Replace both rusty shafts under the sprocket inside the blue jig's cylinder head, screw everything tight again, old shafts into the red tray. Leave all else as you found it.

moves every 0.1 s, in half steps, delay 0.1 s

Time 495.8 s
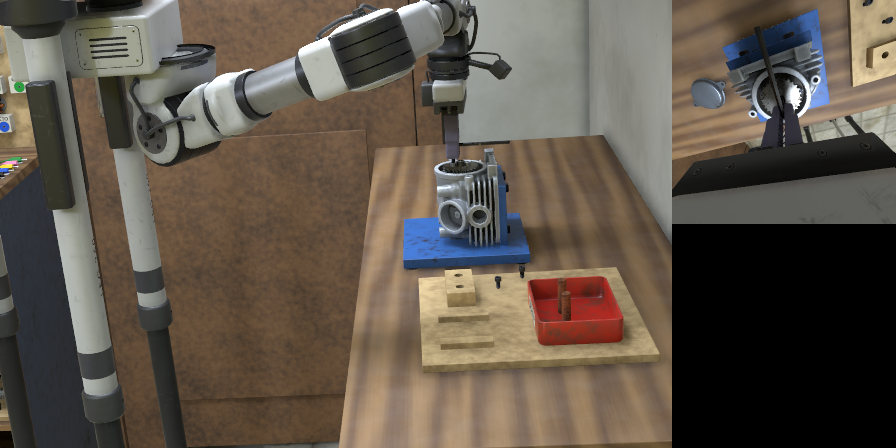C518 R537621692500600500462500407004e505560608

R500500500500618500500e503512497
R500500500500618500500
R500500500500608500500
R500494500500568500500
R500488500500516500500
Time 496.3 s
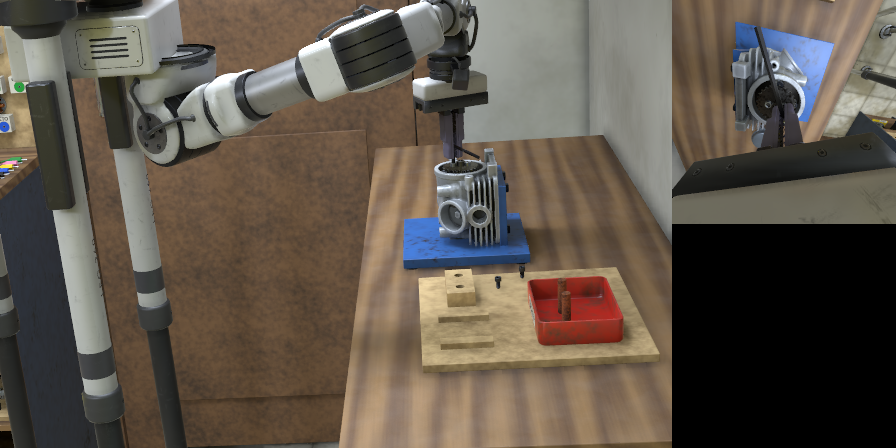C518 R537621692499600500404500473004e505560608

R500490500500456500500
R500496500500408500500e509528496
R500500500500386500500
R500500500500382500500e511534498
R500502500500384500500e506520499
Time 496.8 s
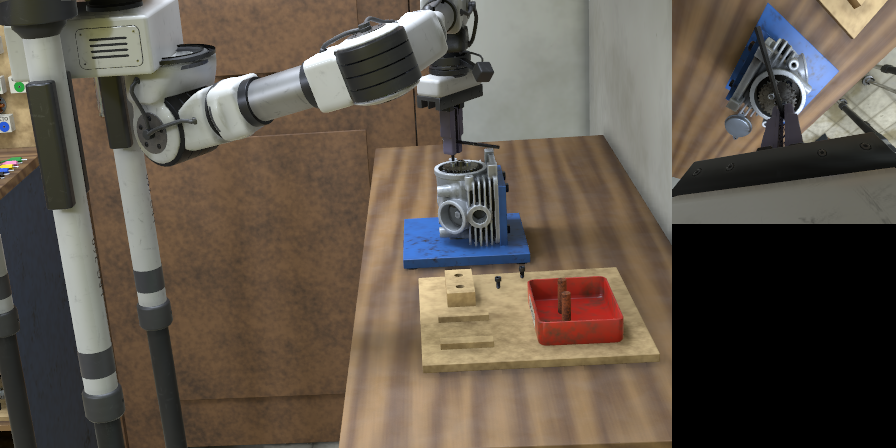C518 R537620692499600500448500415004e507566608

R500500500500384500500e504512501
R500500500500382500500
R500500500500382500500e508526502
R500500500500382500500
R500500500500382500500e508528502
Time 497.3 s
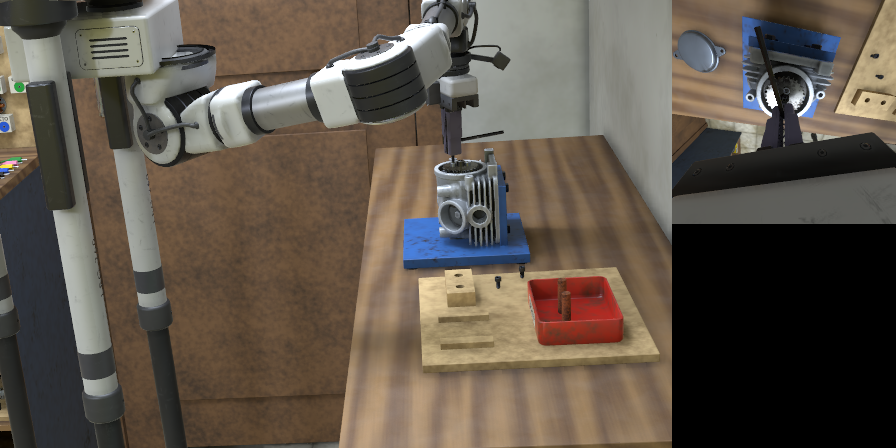C518 R537620692499600500542500409004e508570608

R500502500500382500500
R500500500500384500500e507522506
R500500500500384500500e503512503
R500500500500382498500e497490497
R500500500500382498500e498492500
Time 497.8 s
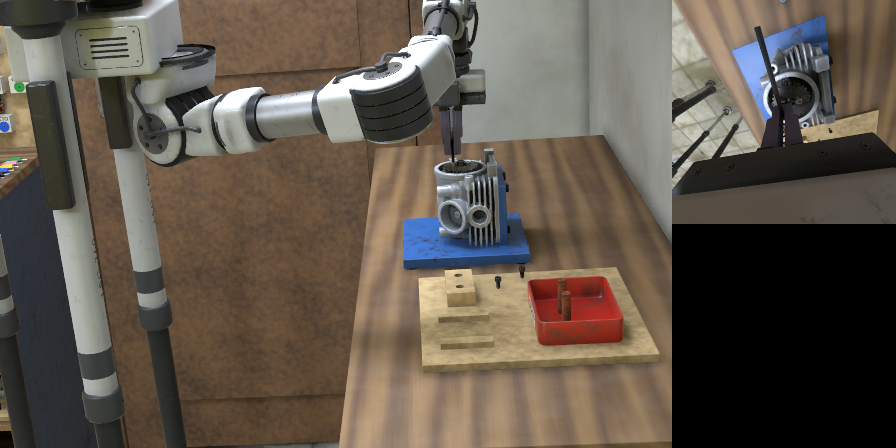C518 R537620692500600500600500507004e509576608

R500500500500382500500e502508500
R500500502500382500500e502502502
R500500500500382500500e498486502
R500500500500382500500
R500500500500382500500e502516498
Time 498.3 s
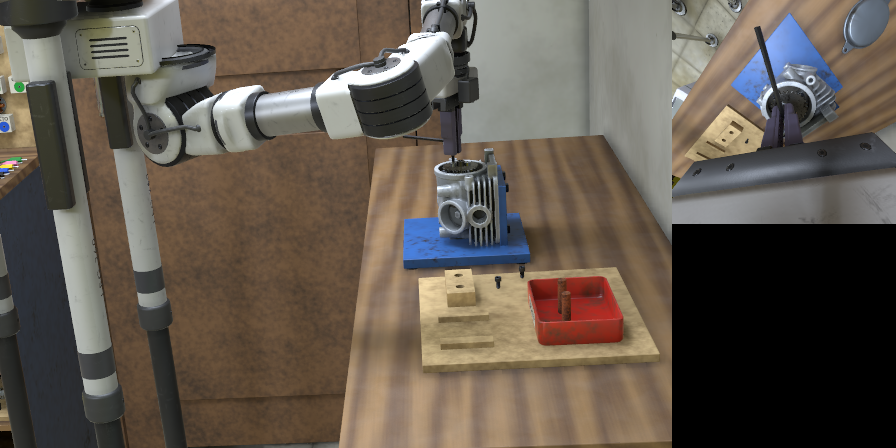C518 R537620692500600500548500588004e509575608

R500500500500382500500e498490500
R500498500500384500500e497488497
R500498500500384500500e502508500
R500502500500390500500
R500504500500430500500e502512500
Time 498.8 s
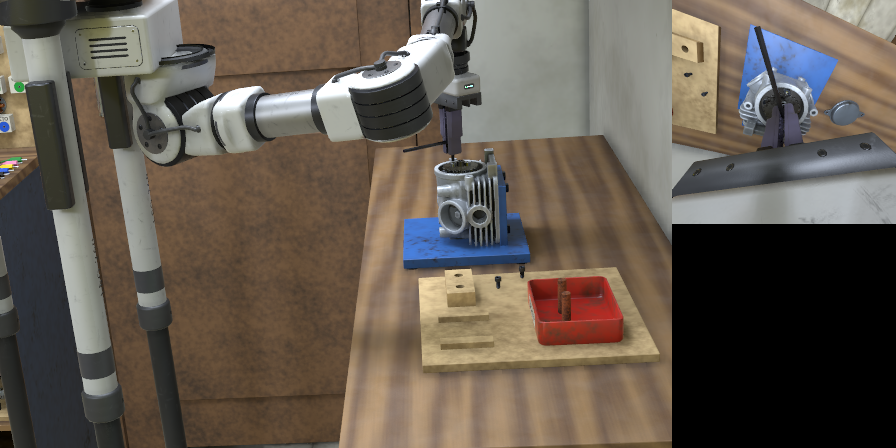C518 R537620692500600500445500583004e510576608

R500504500
R500506500500496500500
R500508500
R500506500
hold
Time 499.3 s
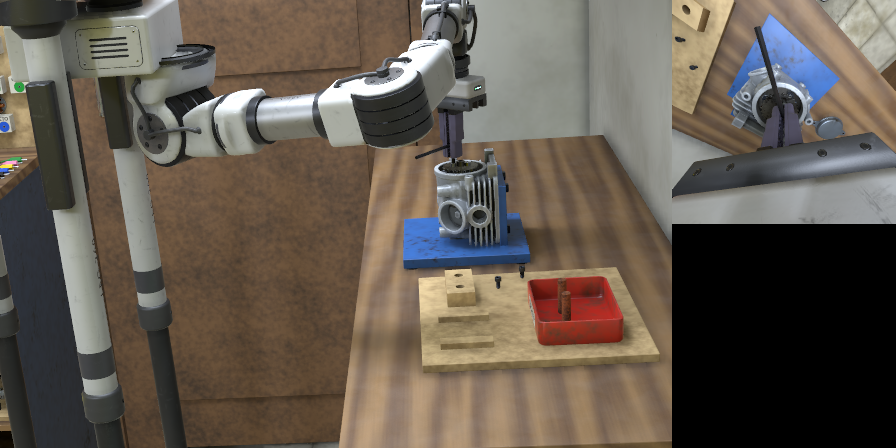C518 R537621692500600500428500570004e510578608

hold
R500502500500532500500
R500502500500566500500
R500502500500578500500e497486497
R500502500500572500500
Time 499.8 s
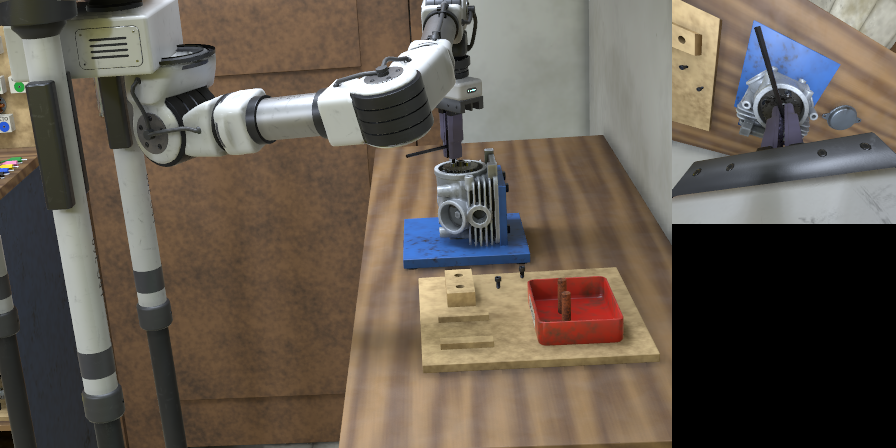C518 R537621692500600500460500592004e510577608

R500502500500544500500
R500502500500516502500
hold
R500502500500500500500
hold
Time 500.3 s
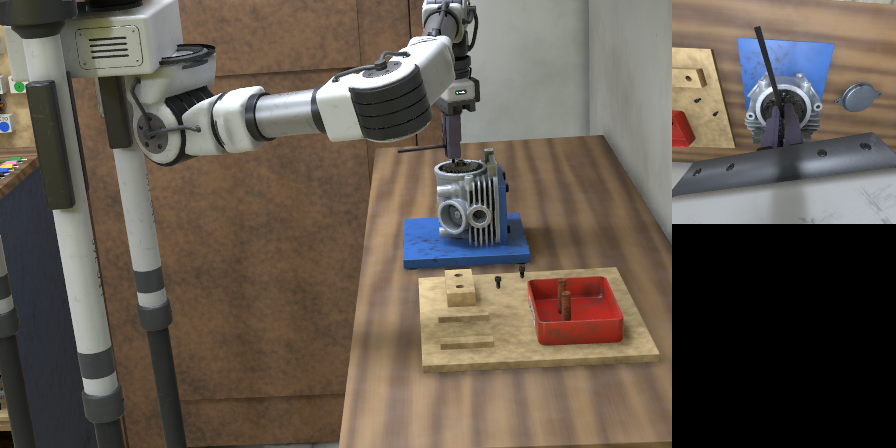C518 R537621692500600500480500598004e510576608

R500502500500498500510
R500502500500498500507
hold
hold
R496500499500500498500
R476496497502500490500e486488481
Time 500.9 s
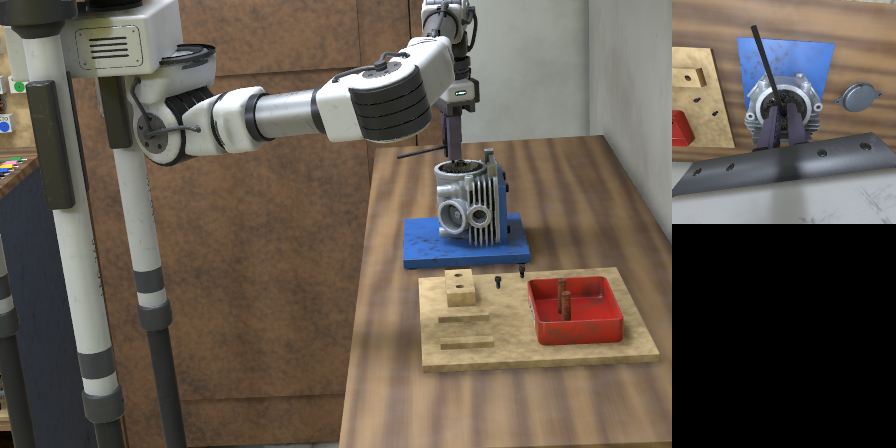C518 R537622692500600500479500598011e509576607

R455494492504500482500
R439492487503500486500
R436492486501500494500
R439498487e482494478
R449502489e485494483
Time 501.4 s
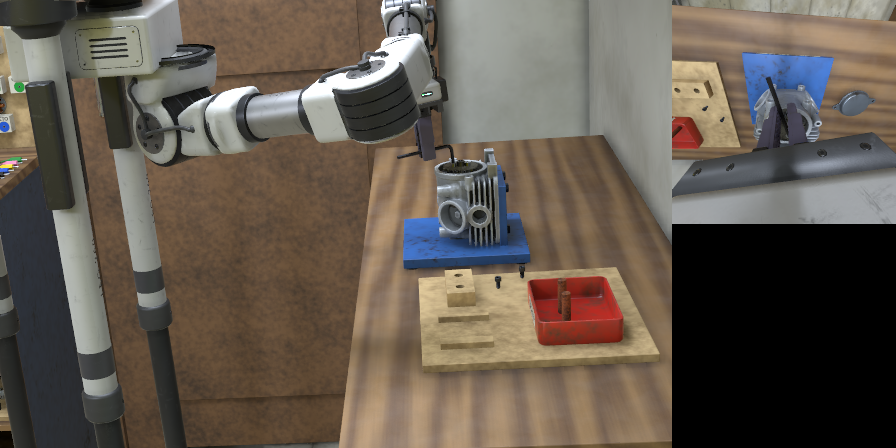C518 R523620689510600502479500598011e504574600

R471502494
R490502498
hold
hold
hold
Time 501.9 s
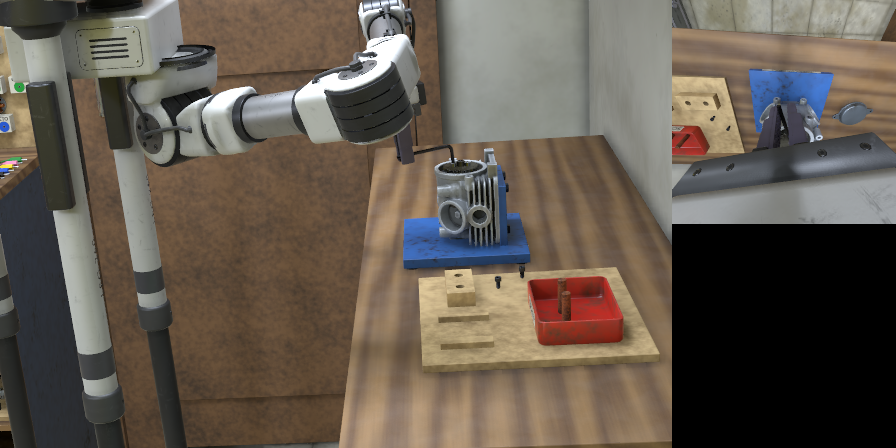C518 R518621688509600502479500598011e503574599

R500500500500500500489
hold
hold
hold
hold
hold
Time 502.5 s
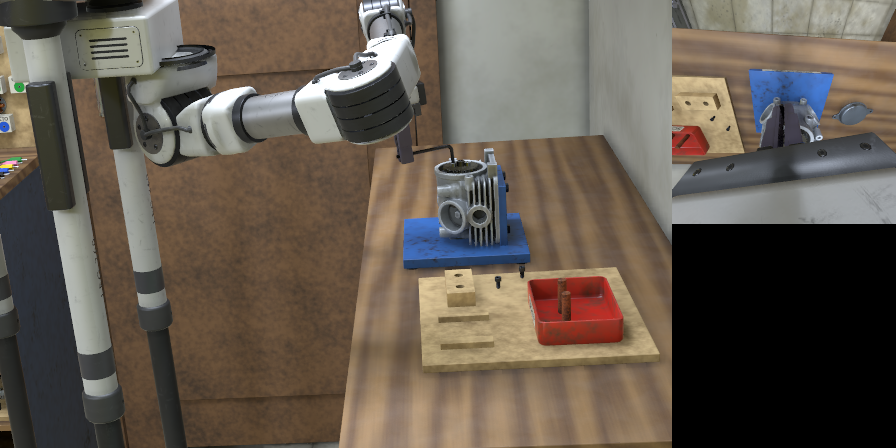C518 R518621688509600502479500598004e503574599

R501498506499510504500
R500492520500530510500
R501492531499546512500
R503496535501552506500e519472537
R505500536500552502500
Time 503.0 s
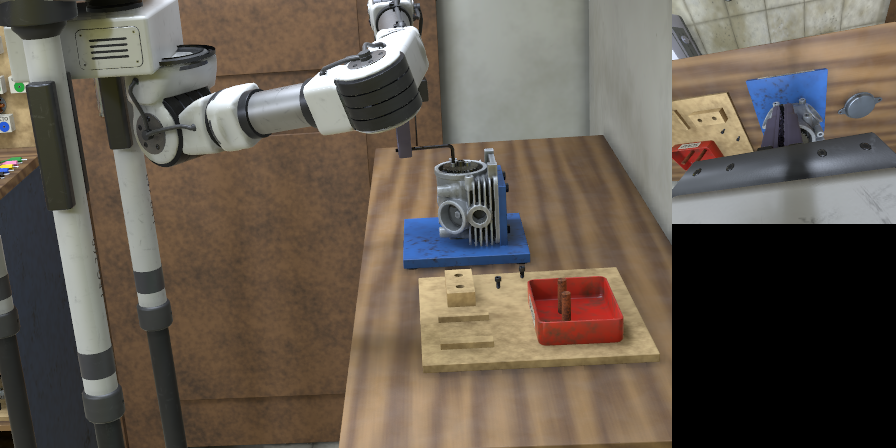C518 R518619694502600500509500600004e507570605

R509500535500552500500
R511500533500552498500
R516500532502552498500e510478531
R518500530502552498500e509478533
R520500529500552498500e510480531
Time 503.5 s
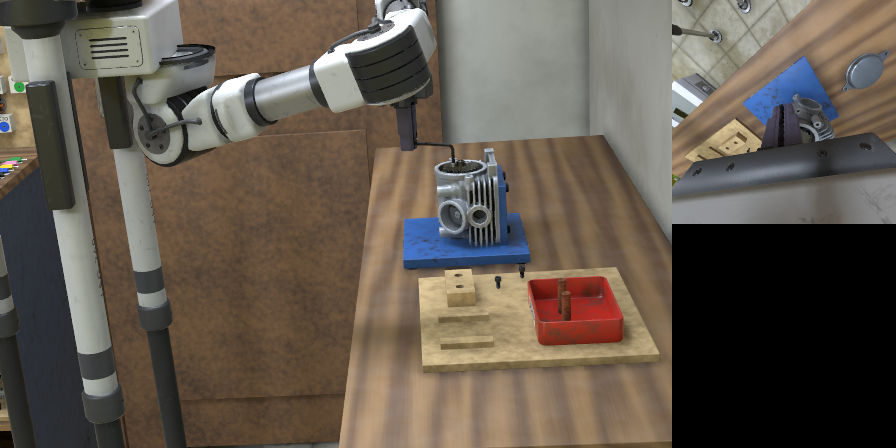C518 R520619701501600498551501586004e510565613

R523500527500552498500e508482528
R527500526500552498500e508486528
R530500523500554498500e507486526
R531500519500554498500e505484526
R533500517500554498500e504486521
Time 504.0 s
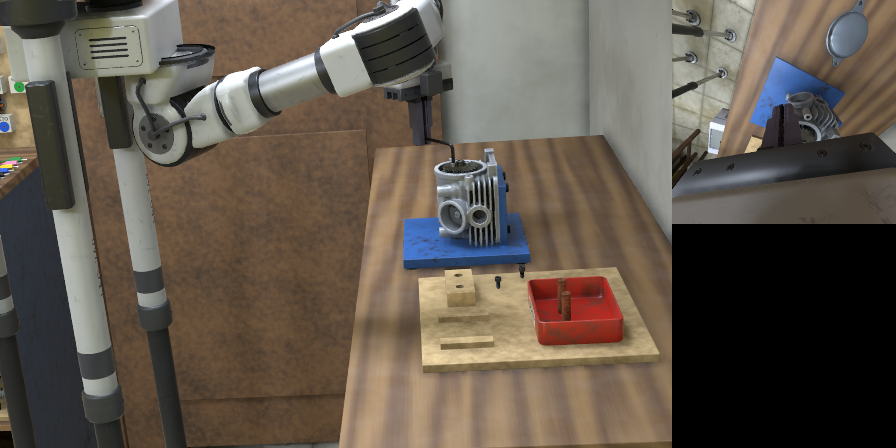C518 R527619708501600497585501553004e512561621

R534500514500554498500e504488521
R537500510500554498500e506500518
R538500506500554498500e512520513
R538500502500554498500e510518510
R539500500500556498500e505504507
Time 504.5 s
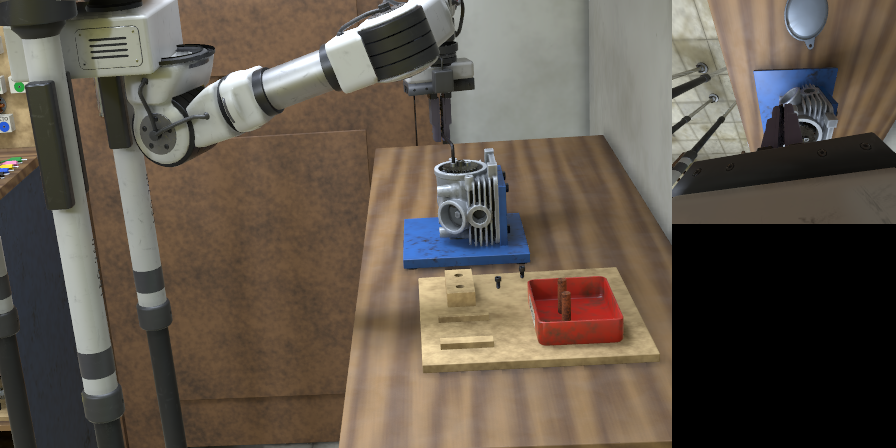C518 R535619711499600497600501507004e514561626

R540500496500556498500e501494506
R539500492500556498500e497490503
R539500488500556498500e496492499
R538502484500556498500e497492497
R532500484500548498500
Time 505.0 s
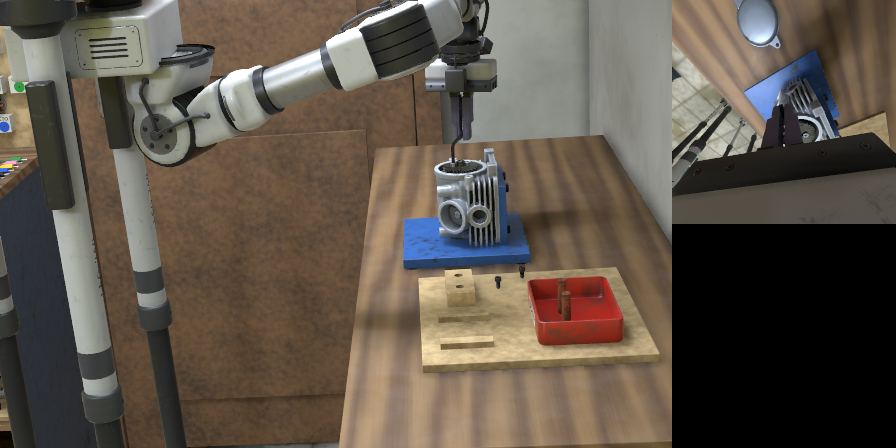C518 R545619709498600498590501456004e514560627

R521500490500528498500
hold
R507502495
hold
R512502492500512500500
R519500488500526500500
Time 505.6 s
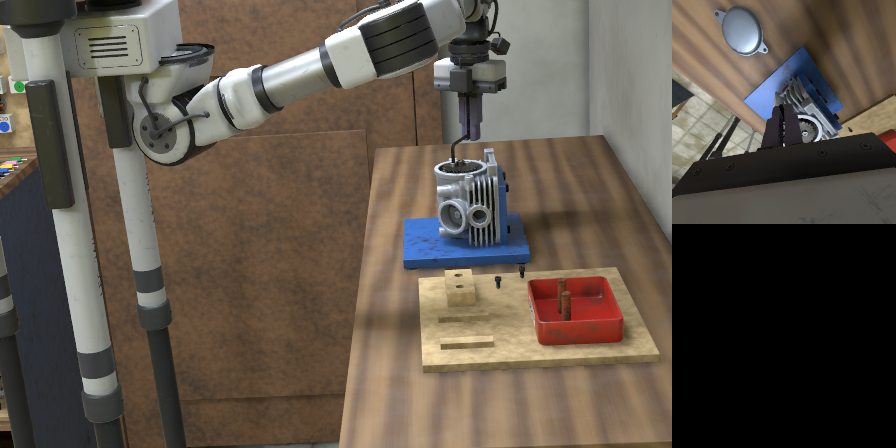C518 R547619708498600498585501447004e514560627

R524500483498538498500
R525500479498542498500
R524500476498542498500e499510487
R522500474498542498500e499518484
R522502472498542498500e497508485
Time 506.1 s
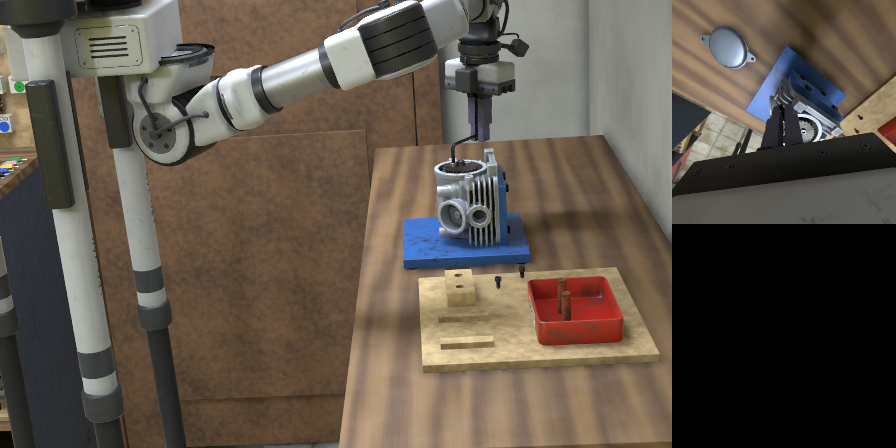C518 R551619705497600499565501424005e514562625

R521502470498542500500e493496484
R519502469498542500500
R517502467498542500500
R516502465498542500500
R514502462498544500500
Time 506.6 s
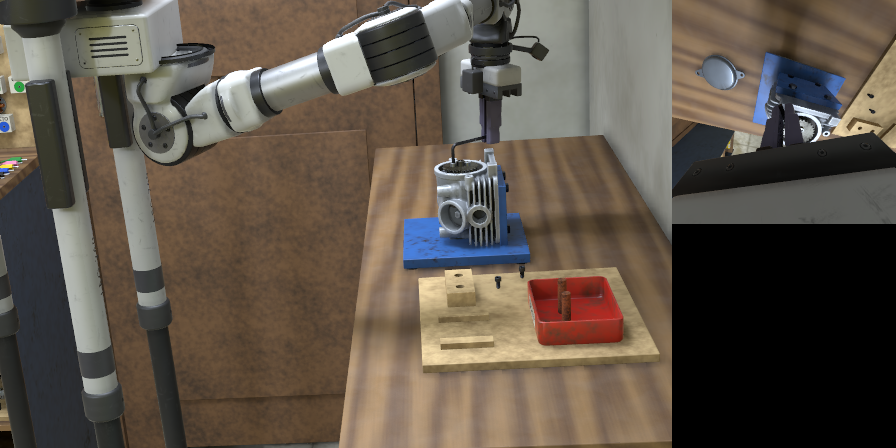C518 R554619700496600500540501408005e513562622

R509502467496536499500
R507502475496522499500e492488492
hold
hold
hold
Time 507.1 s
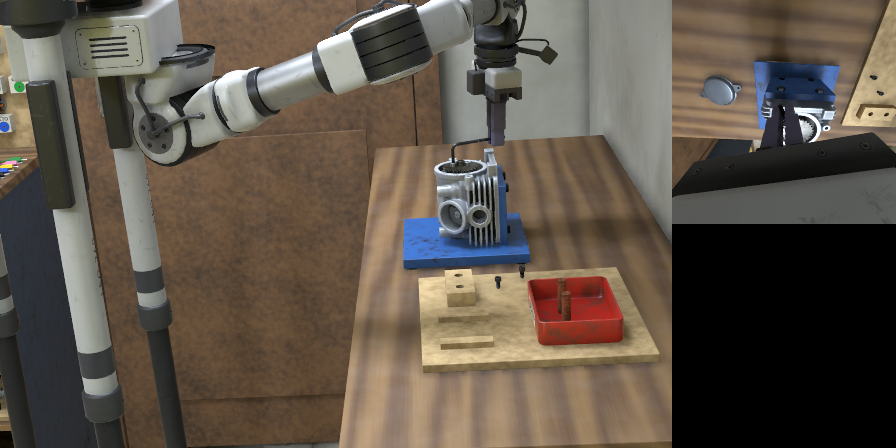C518 R555619697497600501520502402005e511560620

R500504502495480503500
R495508515494456507500
R495508515497466505500
R496504507
hold
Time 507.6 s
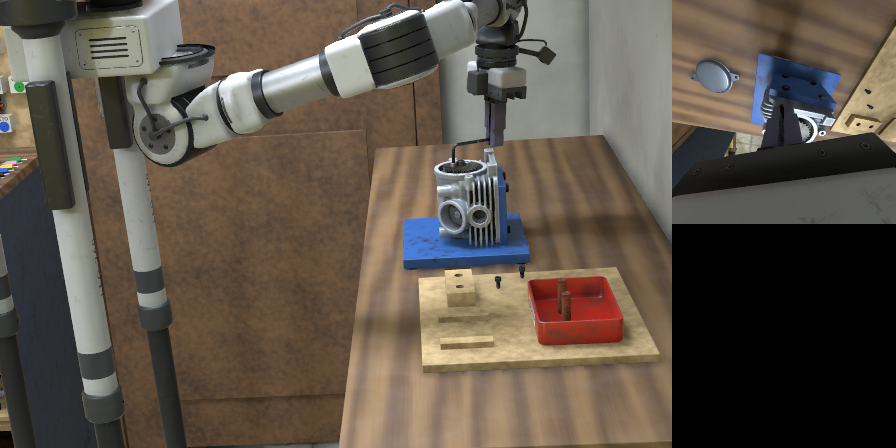C518 R555620699494600498540500408004e514563623

R498500500500500500500
R500500500500500502514
hold
hold
hold
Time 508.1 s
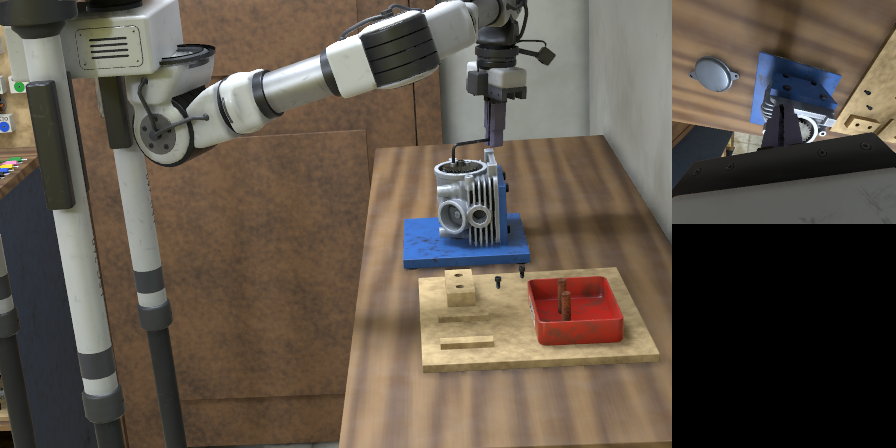C518 R555620699493600497540500409004e514563624

hold
hold
R498500500502500500500
R496502499509500506500
R492502498519502514500e495520474
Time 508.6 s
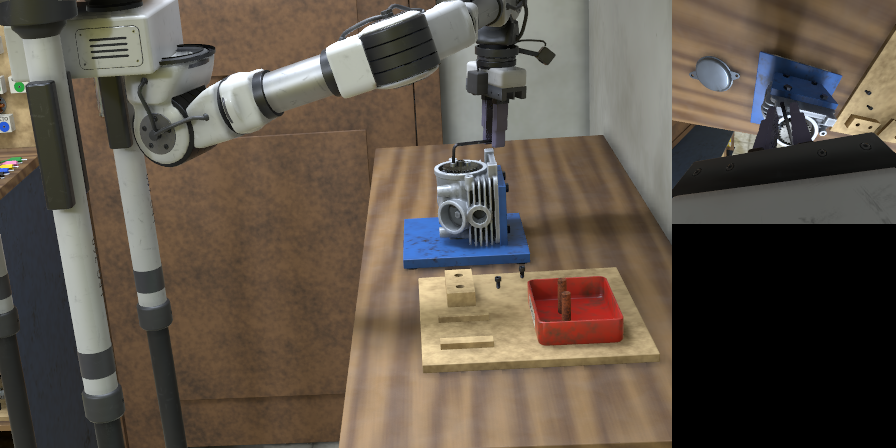C518 R555620699493600498541502409018e514564623

R489500495529504519500
R487498495533504517500
R485496495537504516500
R483496494541504517500
R481496494545504520500e476568442
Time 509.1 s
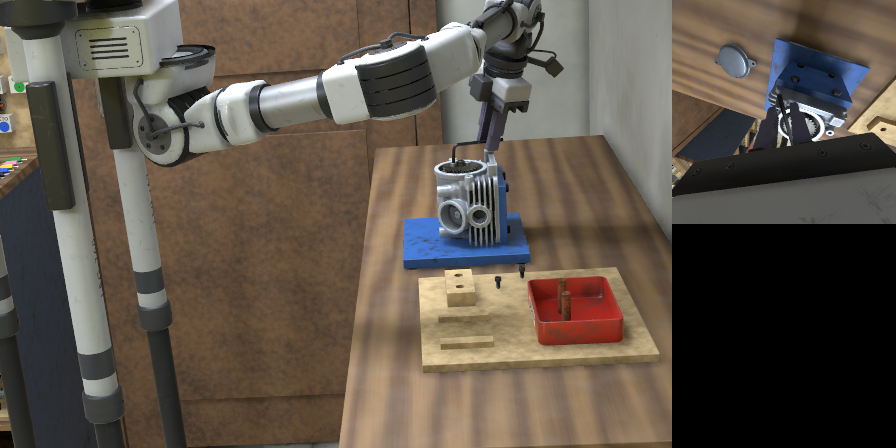C518 R551620698478593528535534413018e510577609

R481496494545504520500e476572450
R483496494545506520500e473576453
R483496494543504520500
R485496493539504519500
R485496493535504518500
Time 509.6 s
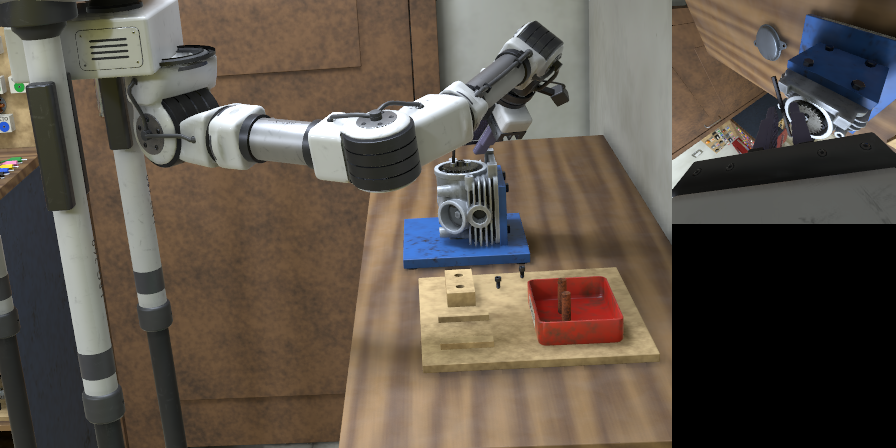C518 R547618697466572561524569431018e505593599

R487496495532504515500
R491498496526502512500
R495500497515500505500
hold
hold
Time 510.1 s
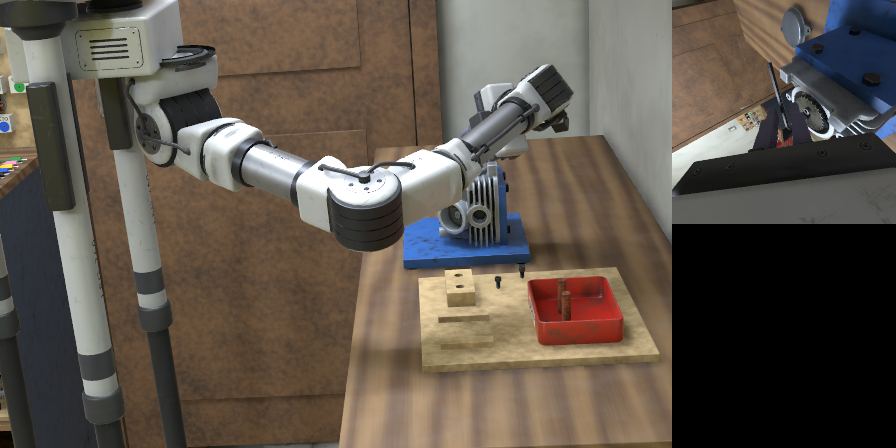C518 R544618696461550578513586451018e499608595

hold
hold
R500500502500502500482
R498500502500502498500
hold
hold
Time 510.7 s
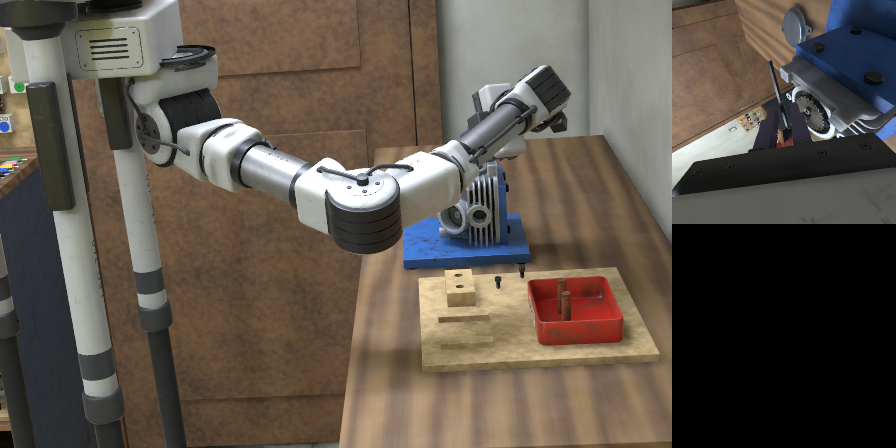C518 R543618696462550578513586451018e498609595

hold
hold
hold
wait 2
R498496500504500491508
R496492499507500485500e486502487
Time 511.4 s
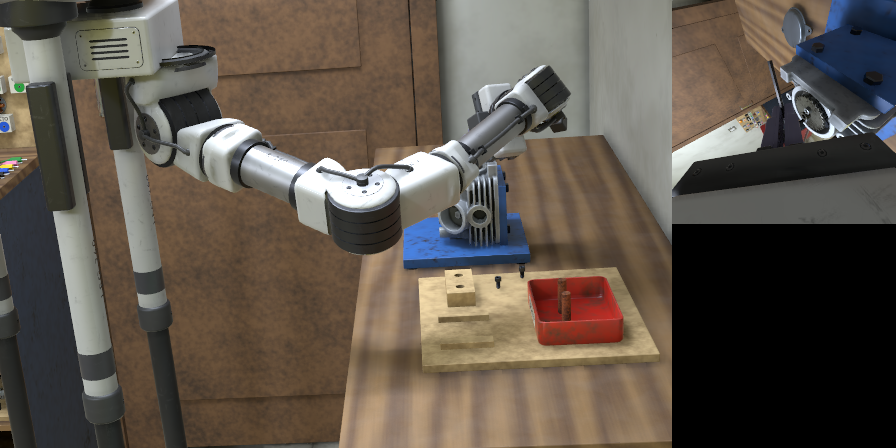C518 R543618696463550578514586452004e498609595

R497490497506500489500
R498490498
R500484500
R500478500498500498500
R499470494496498491500
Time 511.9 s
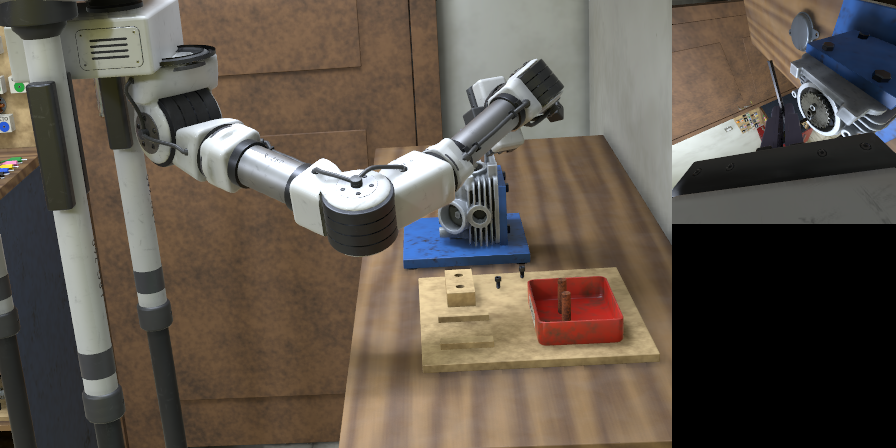C518 R543614696466550580521586454005e497607593

R498464481492496480500
R493468458488492469500
R488480432482488459500e466456460
R485498411479486455500e449462450
R481516398478484452500e434478445
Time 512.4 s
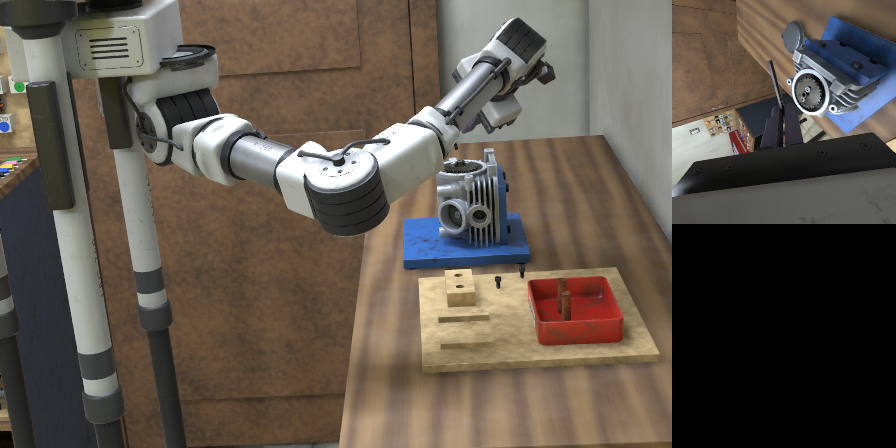C518 R541607684477566571545572447005e493599588

R479532389476482452500e424492445
R480540385473480453500e421500450
R478546385472480457500e416508455
R478550385472480461500e407516457
R479552387471480463500e407522466
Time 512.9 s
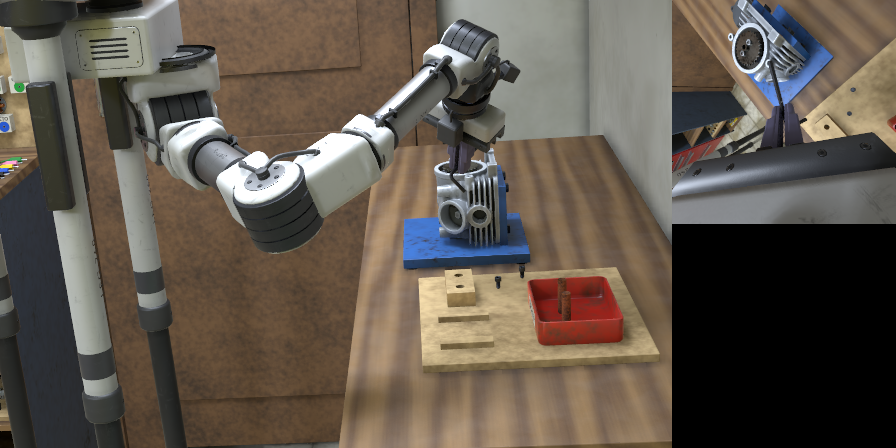C518 R535617654499586550578532446005e472598573

R481554389469480463500e402524471
R481556389469480465500e400530478
R481558391468478467500e399534486
R480560393466478466500e393532493
R482562394464478468500e388532498
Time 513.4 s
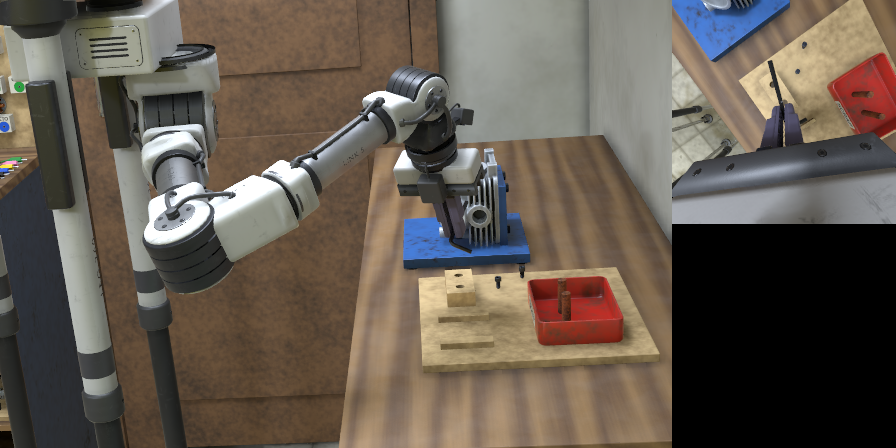C518 R529634621525594524592485463005e439608566

R483562398462478469500e394532508
R483558406461478471500
R487548428466482476500
R493538449473488482500
R498526473482492488500
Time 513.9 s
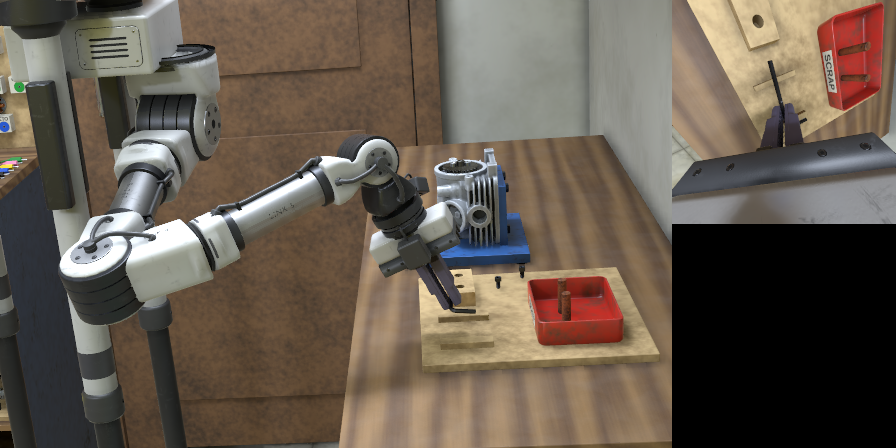C518 R525648599546589501589455489005e415616570

R499516487490494492500
R499508494493496496500
R501504496495498497500
hold
hold
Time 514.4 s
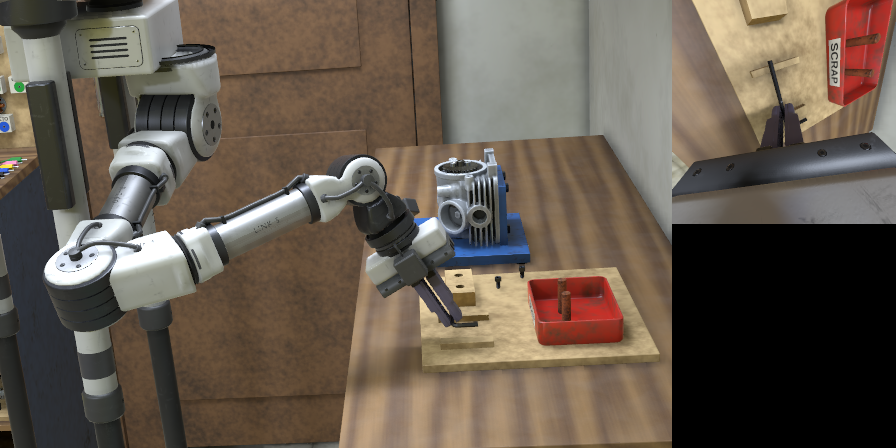C518 R525651597550587496587450495005e412618571

hold
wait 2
R500510500499500504500
R500520498499498506500
R500520498
R500514500
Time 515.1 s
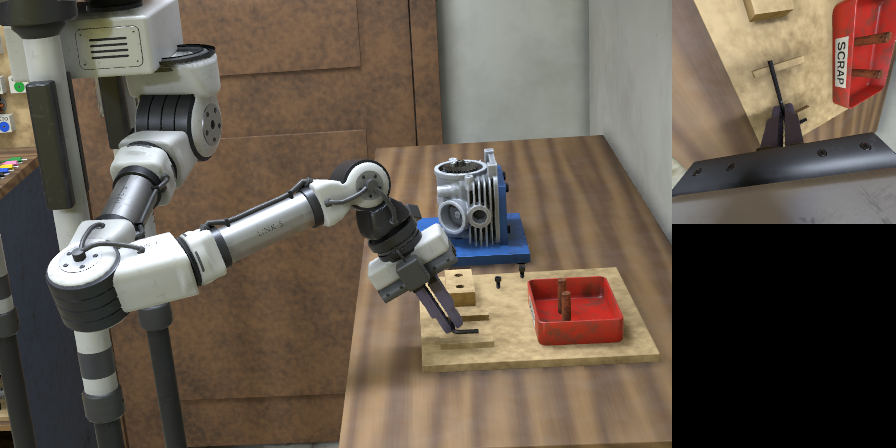C518 R525654597547588497588452496005e413618571

R500508500
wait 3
R500500500500500500510
R500500500500500500506
hold
hold
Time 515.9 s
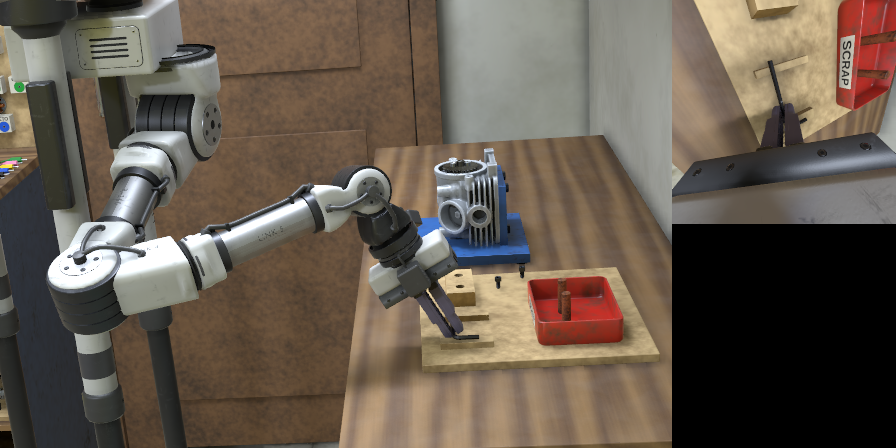C518 R525655597547588496588452496007e413619571

hold
hold
R496492501
R487478501
R484470501
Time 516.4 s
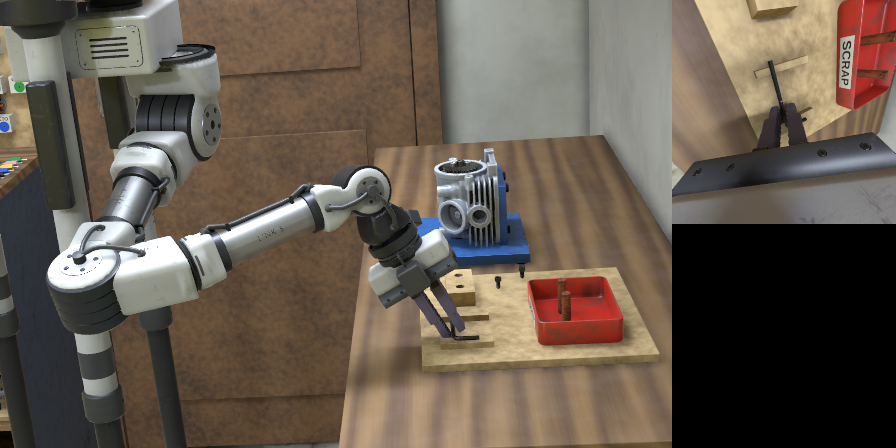C518 R524654597547588497588452496011e412618571

R484470501
R488480499
R494490501
hold
hold
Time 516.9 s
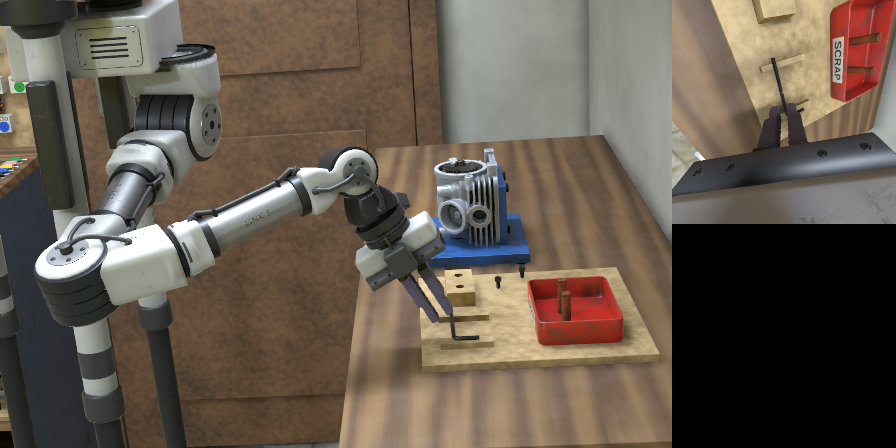C518 R521648597548588496588452496011e410616571

hold
R503478507503508503540
R504454519509518504540
R509436545515528507540e560462476
R514426568519534508540e588452474
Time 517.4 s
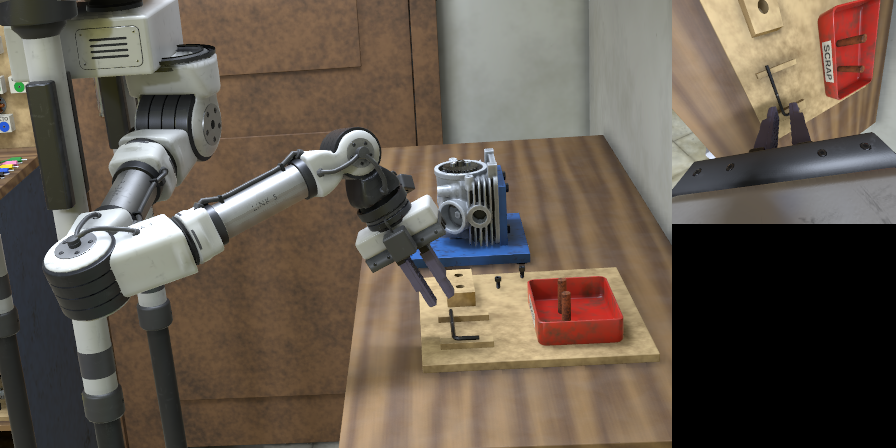C518 R521642600545589496588455486024e414613570

R516426587519538508540e609448479
R517432600519540508540e623446488
R519440609518540510540e637442499
R523446611516540510528e641440510
R522452613516540510500e636424523
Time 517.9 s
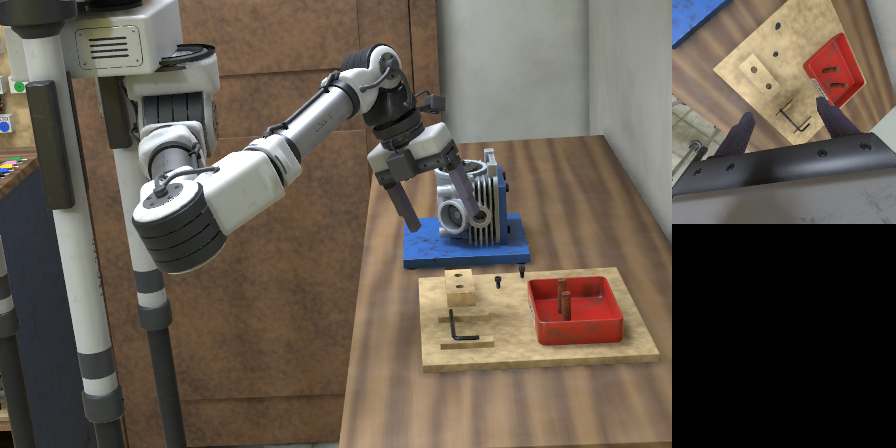C518 R527622629535594497578469445100e451595566

R522456615517540508500e621404537
R522460617515540507500e618412550
R522466617514540509500e617430564
R523472620514540509500
R523474620512540509500
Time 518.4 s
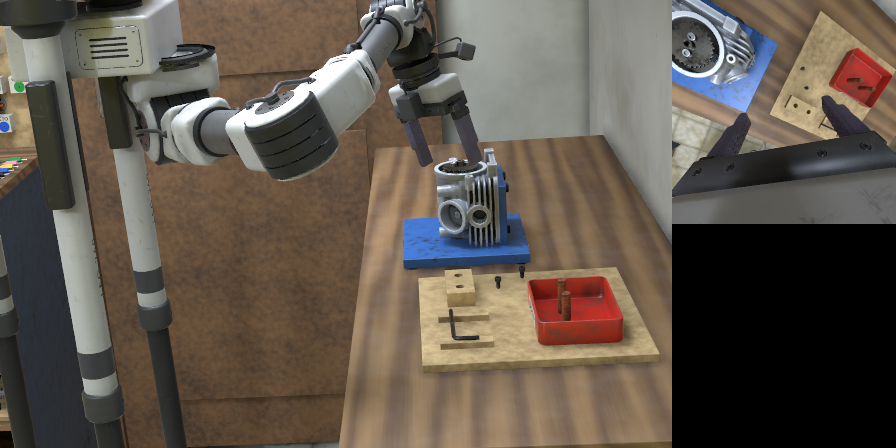C518 R533612657527596497556482419100e478577577

R523480622512540509500
R523486622510542508500e587460601
R523492622510542508500e577466607
R522498624510542508500e568476609
R522506624510542508500
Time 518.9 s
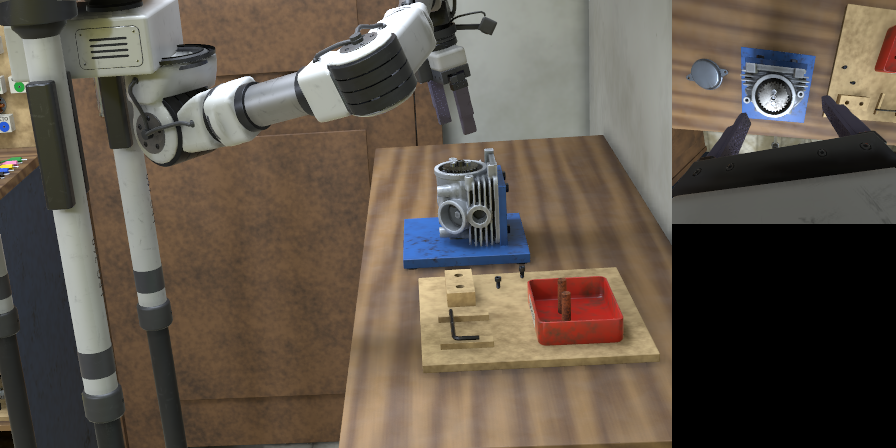C518 R539608690517598498522494403100e504566604

R523514622508544510500
R523530620508544510500
R522544615506544510500e538516608
R520560605506544510500e529524601
R518576596505542507500e523534591
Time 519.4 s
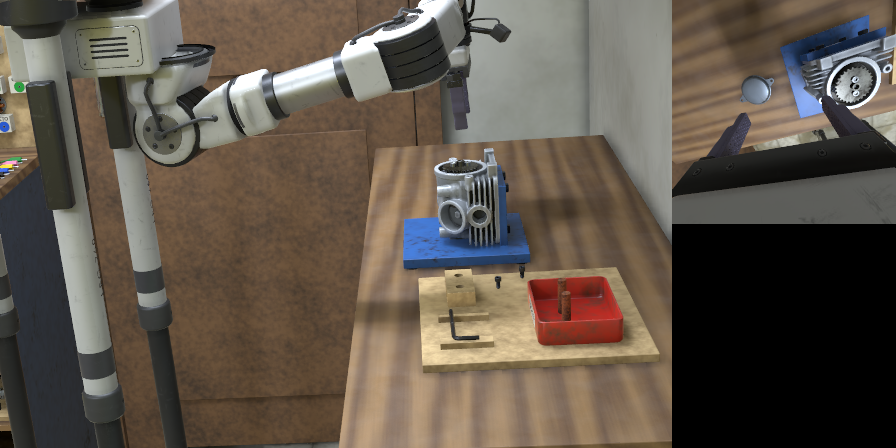C518 R546615723507600498481500402100e518566635

R516594577505538507500e519548574
R512604558503532507500e515562554
R507598534503524505500e512572531
R504584517502516502500e506558511
R503560507502510502500e503534507
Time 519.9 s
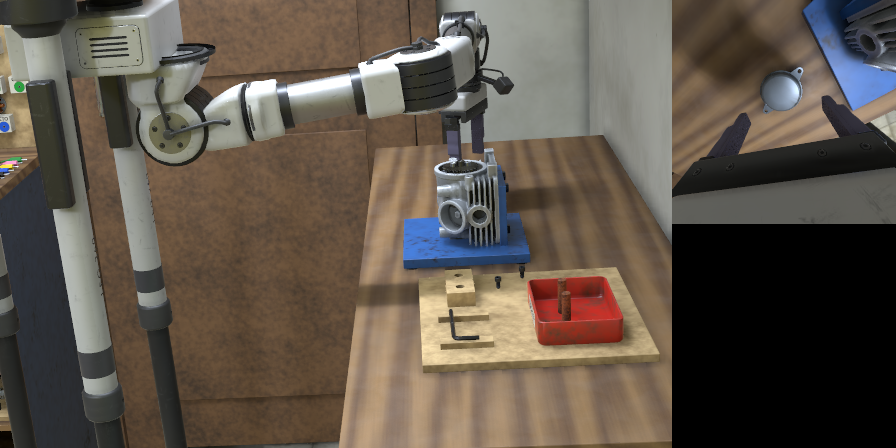C518 R549642739500600500451500413100e523583654

R502538502502506502500
R500520502502504500500
R500512500
R500506500
hold
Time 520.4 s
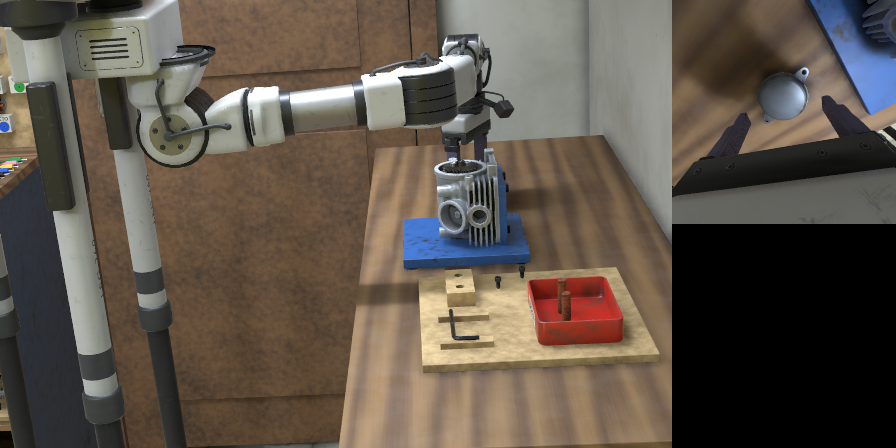C518 R549648740500600501448500414100e524586654

hold
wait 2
R500514500498498500500
R502530500498496500500
R502540500500494500500
R502538500
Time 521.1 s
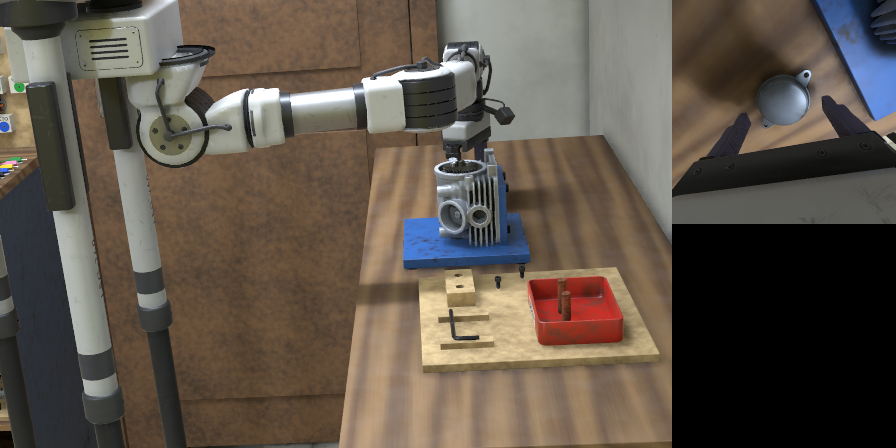C518 R549653740500600500451500413100e524589655

R500530500500498500500
R500522502
hold
R500504500
hold
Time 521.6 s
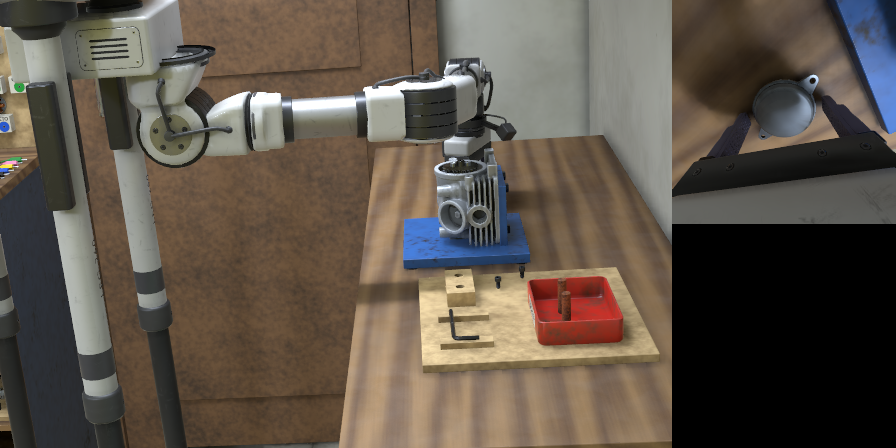C518 R549658740500600500452500412100e524592655

hold
R500498500500500500460
R500498500500500500460
R500500500500500500460
hold
R500500500500500500460
R500500500500500500490
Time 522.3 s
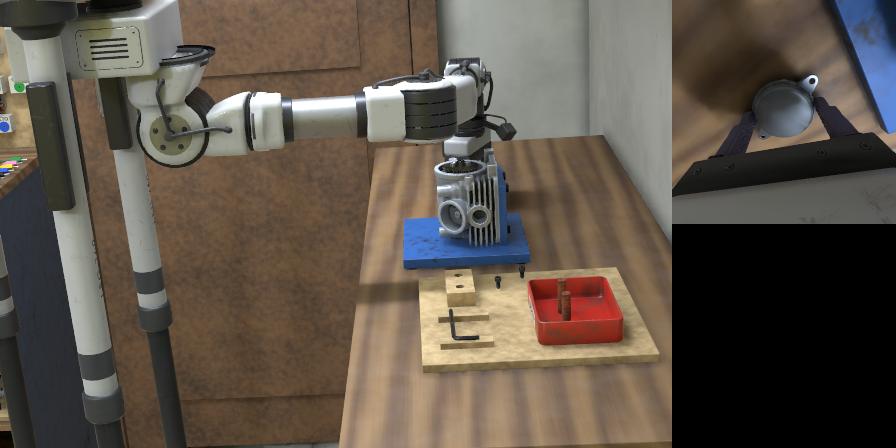C518 R549658740500600500452500412084e524592655

R500500500500500500490
R500500500500500500490
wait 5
R500498500
R500496500
R500490500
R500482500e502484498
R500466500
R498448498
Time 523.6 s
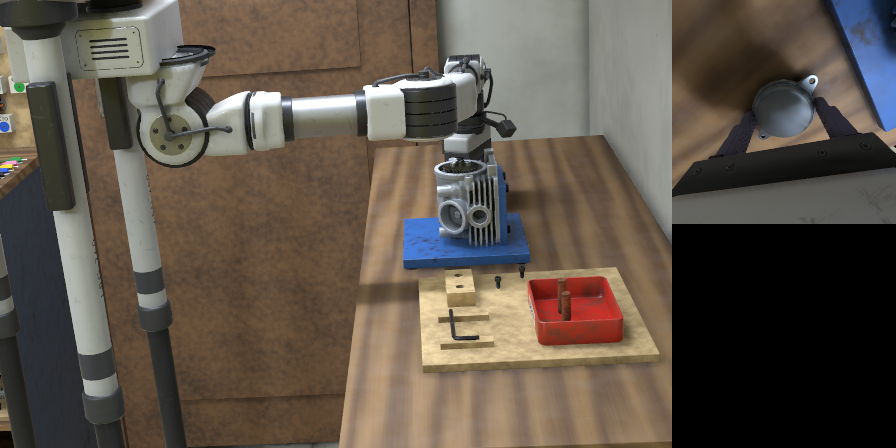C518 R549655740500600500452500412084e524589655

R498422491
R498402483e497448485
R496396471e494444470
R493398458500502500500e492446461
R490406441e489452446
